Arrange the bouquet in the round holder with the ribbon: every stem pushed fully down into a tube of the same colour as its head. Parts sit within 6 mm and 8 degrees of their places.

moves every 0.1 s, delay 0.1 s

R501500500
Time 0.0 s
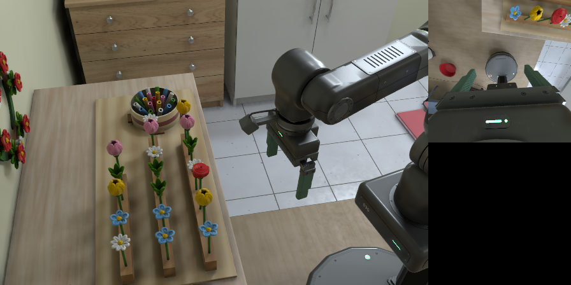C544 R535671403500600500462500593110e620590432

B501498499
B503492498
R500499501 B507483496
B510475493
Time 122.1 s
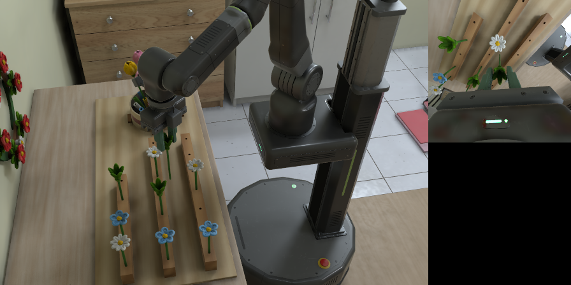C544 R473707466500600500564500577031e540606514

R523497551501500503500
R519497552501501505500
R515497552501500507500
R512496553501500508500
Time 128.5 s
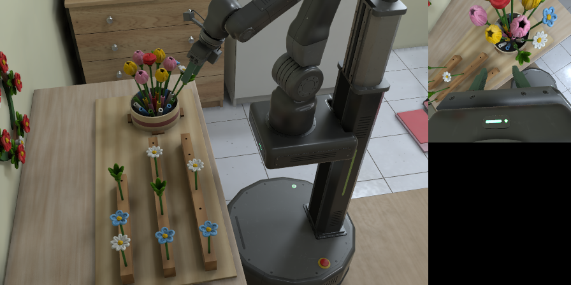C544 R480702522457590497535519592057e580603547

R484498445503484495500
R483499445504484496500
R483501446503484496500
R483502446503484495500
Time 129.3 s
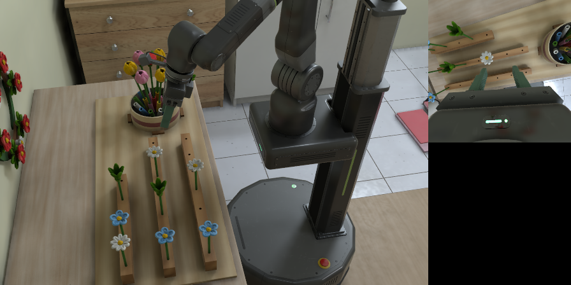C544 R465704476473596492491506599057e549602524

R483506449503484495500
R483507449504484496500
R483508449504484496500
R482509450503484496500
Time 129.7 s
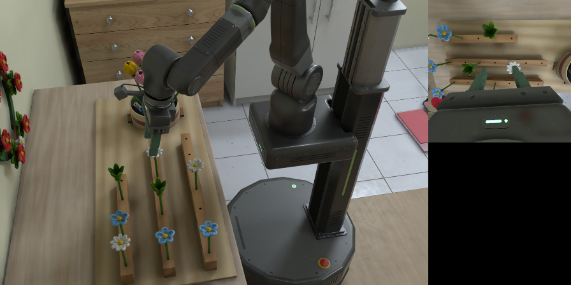C544 R458707453482598492468501595057e535609507

R482509450503484495500
R482509451503483495500
R483510451504483495500
R484510453504483495500
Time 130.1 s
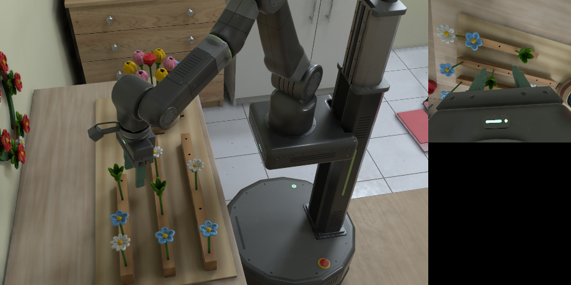C544 R450711431491599495445499584057e522620490

R485510457503483496500
R488510466503484496500
R492509476503487496500
R496507487501491498500
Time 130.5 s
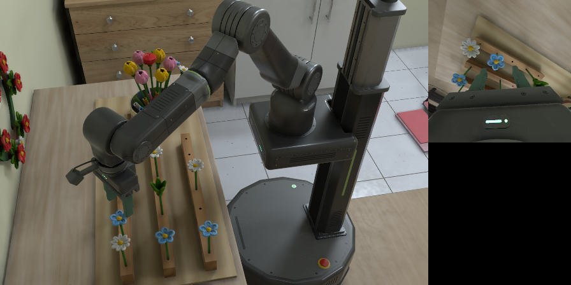C544 R445716415499600499427500569057e513635475

R499505495500494499500
R500501500
R500500501500499500500
hold
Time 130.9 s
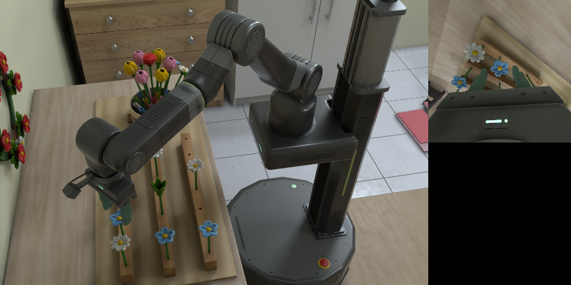C544 R444718414500600500423500564057e512637474

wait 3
R501498502
R502498502
R502498502
hold
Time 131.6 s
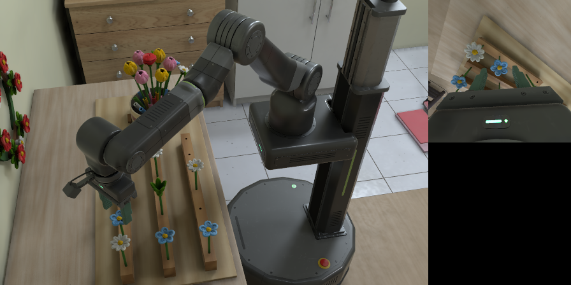C544 R444717414500600500424500564057e512637474

hold
R501508501
R501518502
R501520502
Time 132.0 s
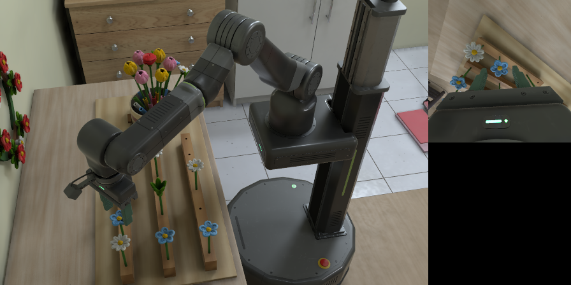C544 R444721414500600500424500564057e512637474

R501516501
R501508501
R501502501
R501498501500500500500
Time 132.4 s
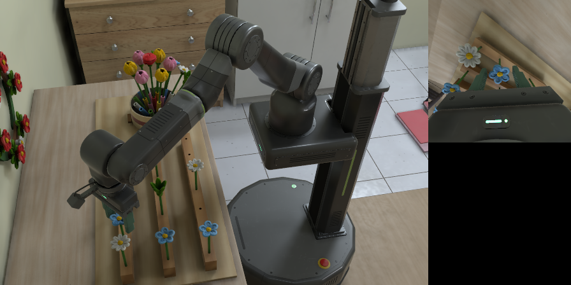C544 R444726414500600500424500564057e511639473

R501499501500500500475
hold
hold
hold
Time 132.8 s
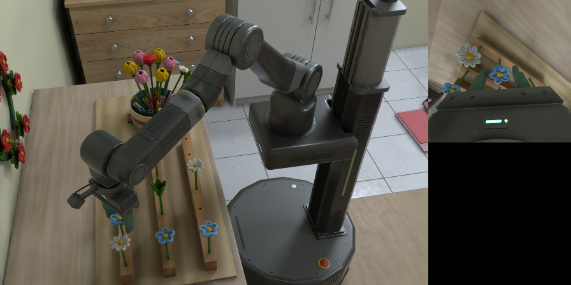C544 R444726414500600500424500564046e511639473

hold
hold
hold
hold
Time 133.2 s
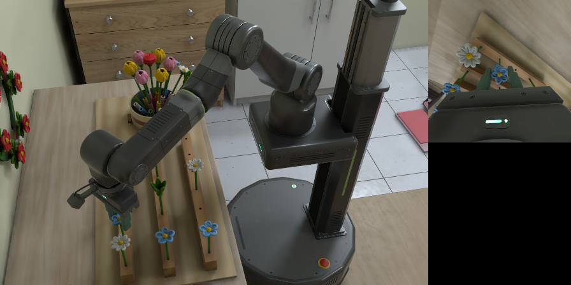C544 R444726414500600500424500564034e511639473

hold
R501488501500500500497
R501477501
R501470502
R501470502
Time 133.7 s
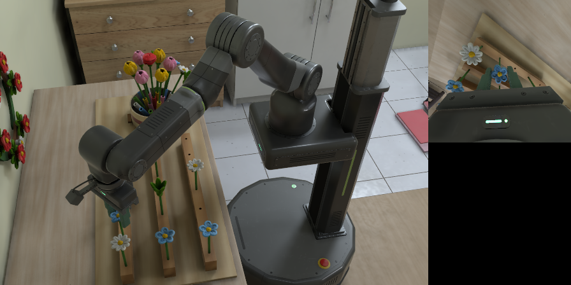C544 R445720414500600500424500564034e512637474

R502473505501501502500
R505475511502503504500
R510471521502504505500
R513466530503505506500
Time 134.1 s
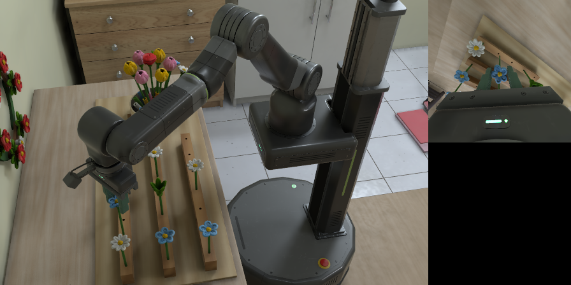C544 R446709417496600502425496567034e517630479

R516465537503505507500
R517468540504505507500
R517472543504505507500
R517476545504505507500
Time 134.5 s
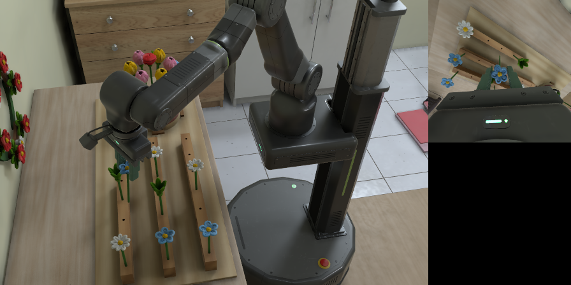C544 R452695433486599507432485571034e528617492

R518480548504505507500
R517484550504505508500
R516490551504506508500
R516494552503506507500
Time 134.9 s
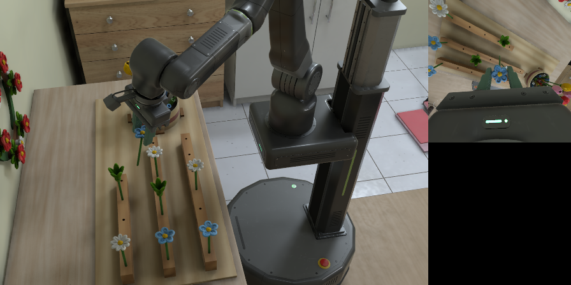C544 R459687454476596514439474575034e540607508

R516498552503505507500
R515502553504505507500
R514506552504505506500
R514509552503504506500
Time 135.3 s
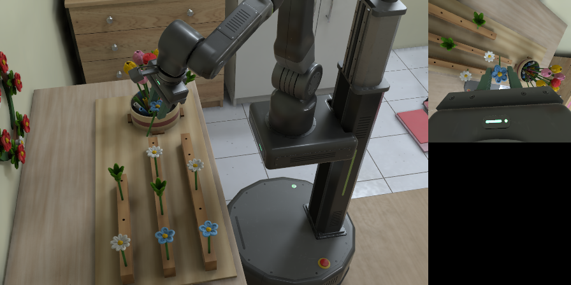C544 R465687476467592520449465578034e551602523

R514512551503504506500
R513515550503504505500
R512517549503504505500
R512519548502503504500
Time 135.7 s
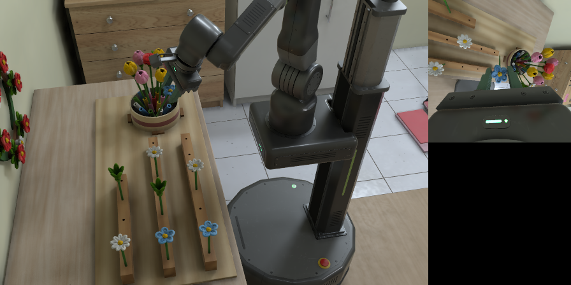C544 R471693498461588526457458580034e559601534

R512521547501502502500
R512522546501501501500
R511522542
R508520536
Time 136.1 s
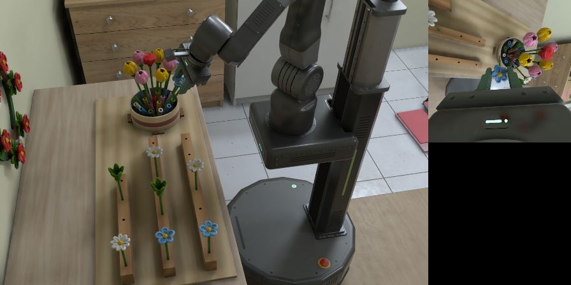C544 R476702518459587528460455580034e566601540

R504517526
R501513516
R500507507
R500502502
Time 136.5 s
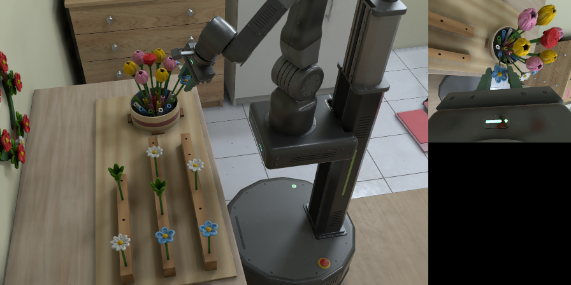C544 R478709528459587528460455580034e566601540

hold
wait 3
R499500499
R499501499
hold
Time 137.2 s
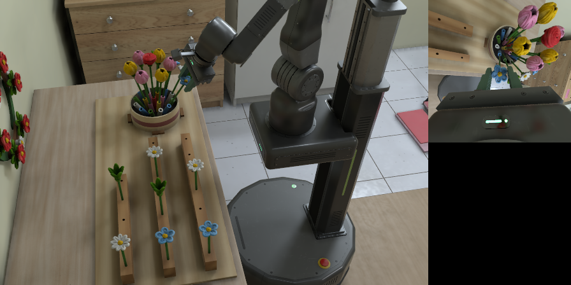C544 R477709528459587528460455580034e566601540

hold
hold
R498502501
R497504502
R497506503
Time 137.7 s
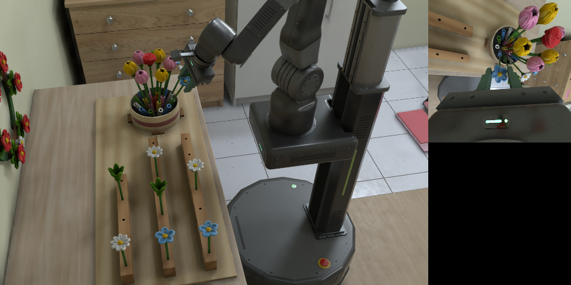C544 R477710528459587528460455580034e564601539

R497506503
R497508503
R496510503
R494512504
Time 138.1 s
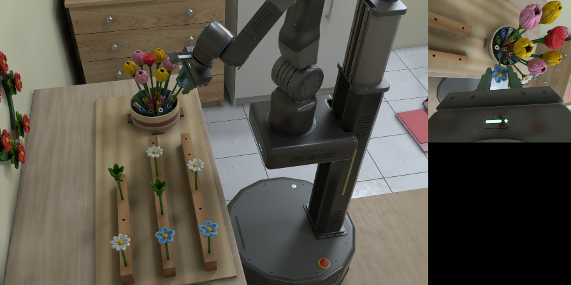C544 R476713529459587528460455580034e561601537

R493514505
R492515505
R493515505
R494512505
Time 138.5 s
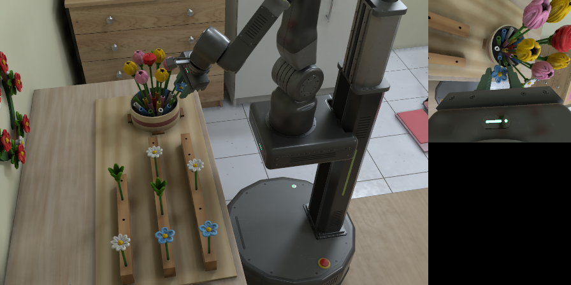C544 R473718530459587528460455580034e555601533

R496509504
R497506502
hold
hold
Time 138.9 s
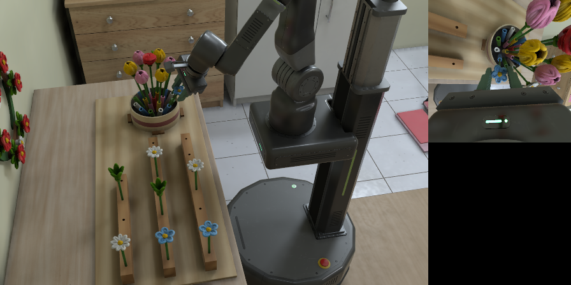C544 R472721531459586528460455580034e552601532

R499500500
hold
hold
hold
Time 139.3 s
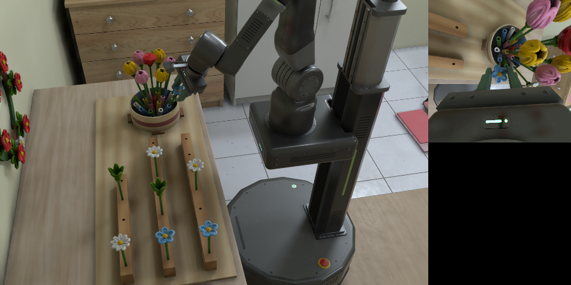C544 R472721531459587529460455580034e552601532

R500500500
hold
hold
hold
R500500500500500500516
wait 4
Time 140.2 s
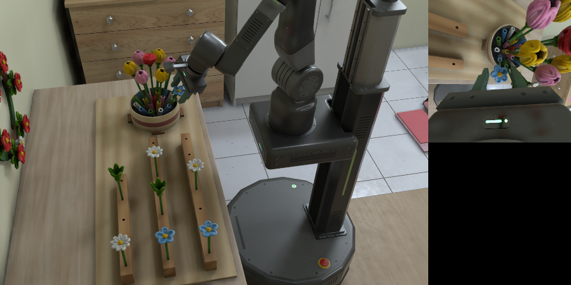C544 R472721531459587529460455580050e552601532

R502495499
R506487497
R509481495
R511479493500500500507
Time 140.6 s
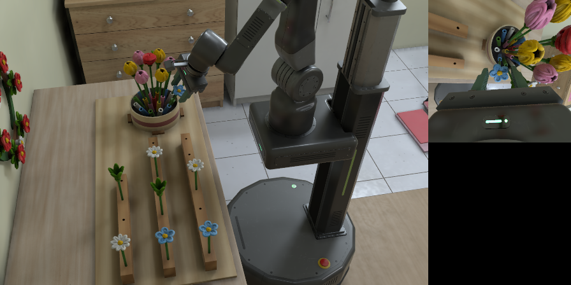C544 R473717530459587529460455580050e558601535

R510483489499499498500
R508491482498498496500
R504499471497497493500
R500505458495495491500
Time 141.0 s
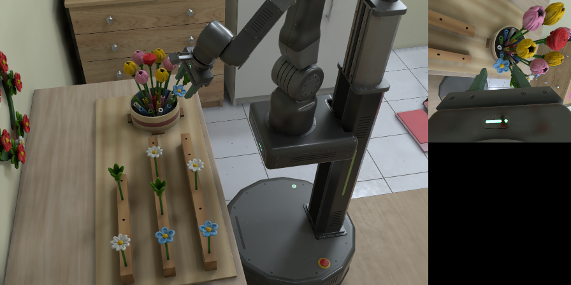C544 R477712524461589526457458580057e562601537

R495508450494494489500
R490507448494494488500
R484505448493493487500
R480502450493493487500
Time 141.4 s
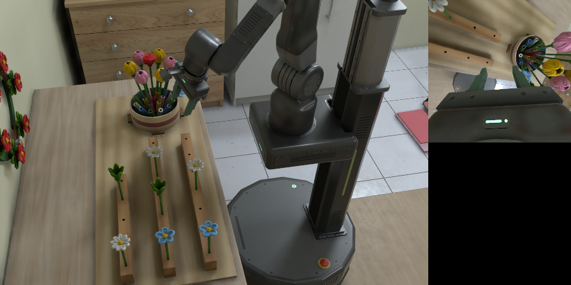C544 R474714503475595516444472578057e550602527

R478500451493493488500
R478499452493494489500
R479499455494494489500
R481501459495494490500
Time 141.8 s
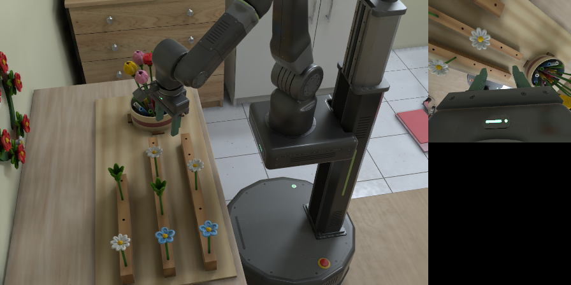C544 R465714481492600505433491574057e536606515

R486504468496496493500
R493508480
R498507491
hold
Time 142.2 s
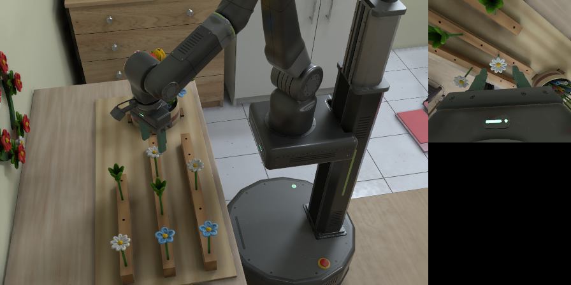C544 R460717469500600501429500571057e529610508

hold
hold
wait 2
R501499502
hold
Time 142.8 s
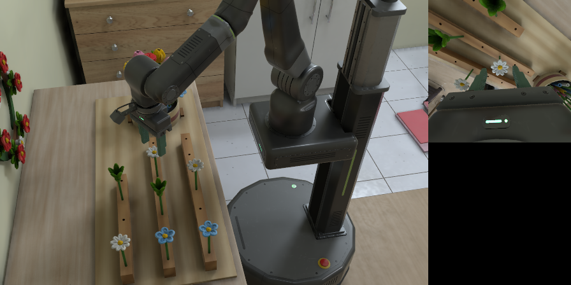C544 R460717469500600500430500571057e529610508

hold
R501501501
R501509501
R501517501
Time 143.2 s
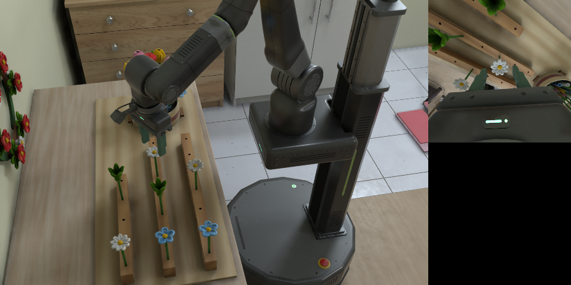C544 R460719469500600500430500571057e528611507

R501519501
R501516501
R501508501
R501502501
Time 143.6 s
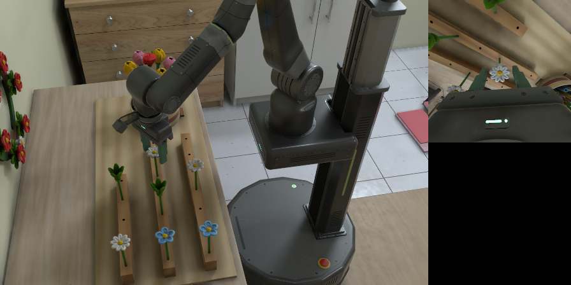C544 R460726469500600500430500571057e526612505

hold
R501499501500500500475
hold
hold
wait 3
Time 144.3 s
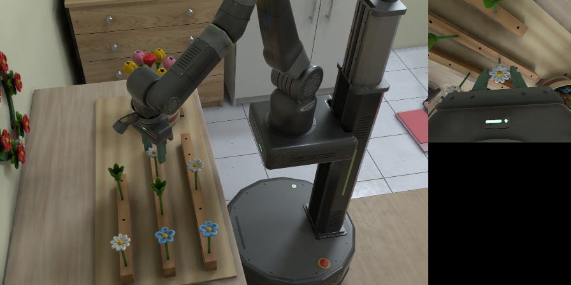C544 R460726469500600500430500571042e526612505

hold
hold
hold
hold
R501490501499500500497
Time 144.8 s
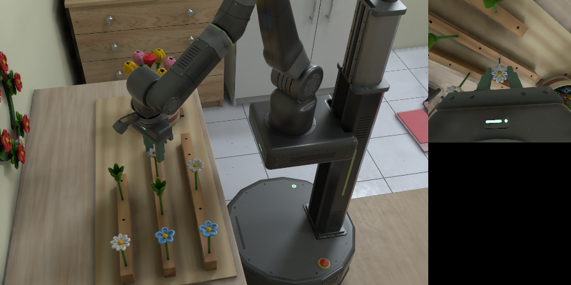C544 R460726469500600500430500571034e526612505

R501479501
R500472501500500500500
R501471502
R501476506502500501500
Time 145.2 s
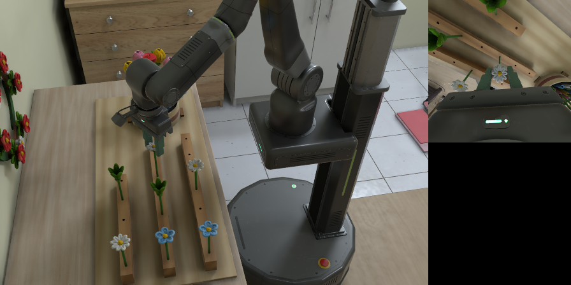C544 R460717469500600500430500571034e530610509

R502481514505500502497
R503487528508500504500
R505491541510500505500
R507495550513500506500
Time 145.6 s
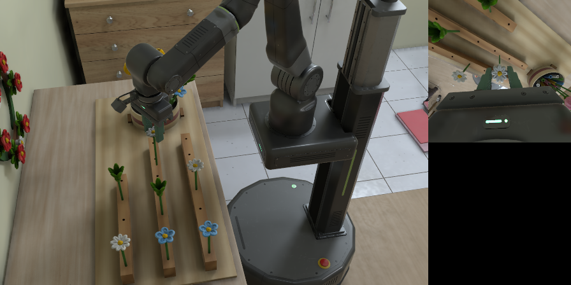C544 R461710478496600508430491571034e535607514

R507497554514500506500
R507498555515500507500
R507498554515500507500
R507497549515500507500
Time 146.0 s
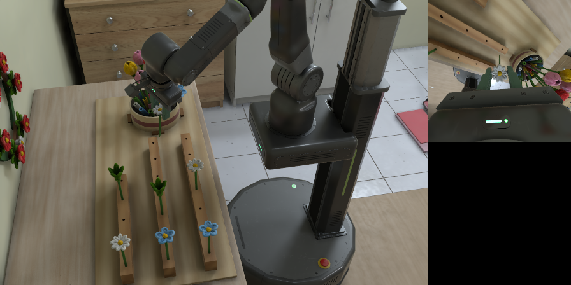C544 R463709500486595529432470567034e541604521

R506497541513500506500
R503501530510500505500
R500504519507500503500
R500503509
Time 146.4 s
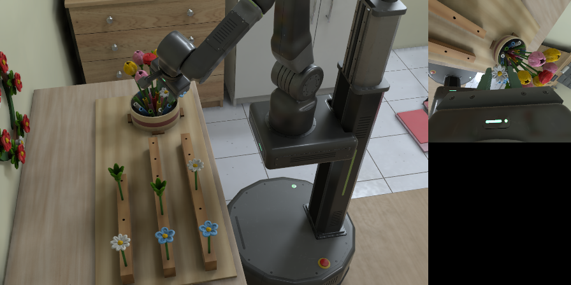C544 R465708516479587544435454560034e543603523

R500501503
hold
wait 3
R500500499
hold
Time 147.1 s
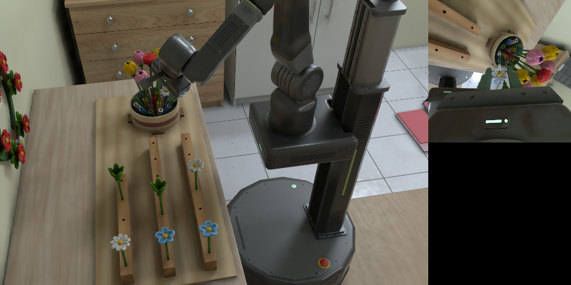C544 R465709517479587545435453559034e543604523

hold
hold
R500502502
R500504503
R499506504
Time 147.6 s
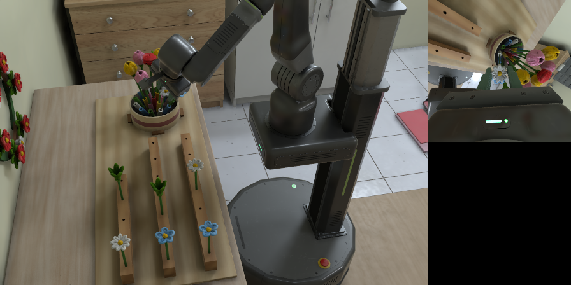C544 R465710517479587545435453559034e542604523

R499506504
R499507505
R499509506
R498512507
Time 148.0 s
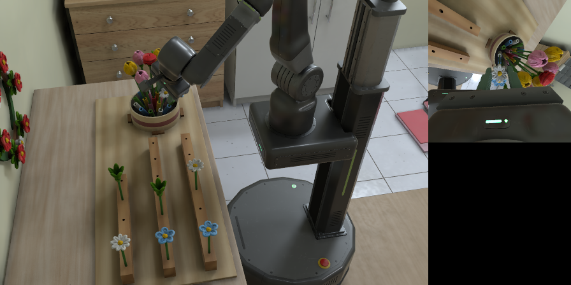C544 R464713519479587545435453559034e540604522

R497515508
R496516509
R497515509500500500500
R498512507
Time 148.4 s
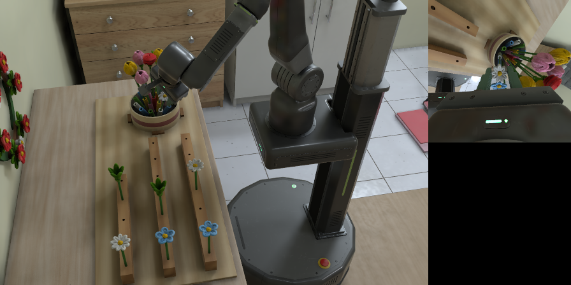C544 R463718522479586545435453559034e536605520

R498509506
hold
hold
R500500501
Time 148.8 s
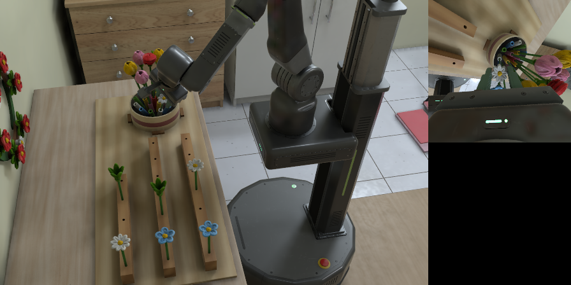C544 R462721523479586545435453559034e535606520

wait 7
R500500501500500500516
hold
hold
hold
hold
hold
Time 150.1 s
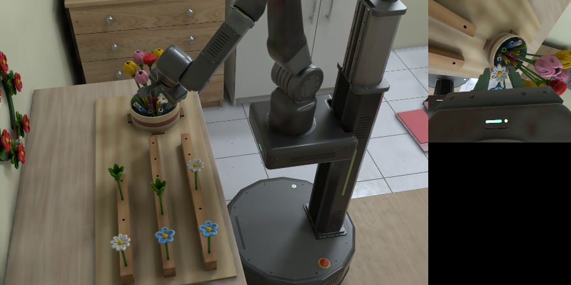C544 R462721523479587545435453559050e535606520

R501499500
R502495497
R504488494
R506482491
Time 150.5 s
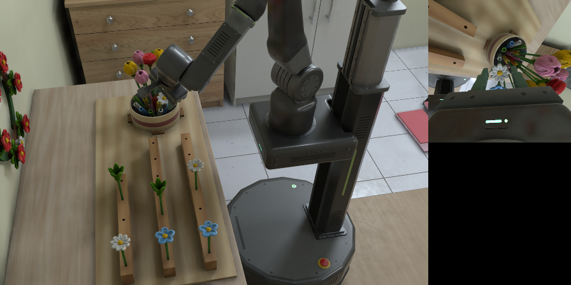C544 R463718522479587545435453559050e537605520

R507478489500500500507
R508480484498500499500
R510485477493500497500
R513492467489500495500
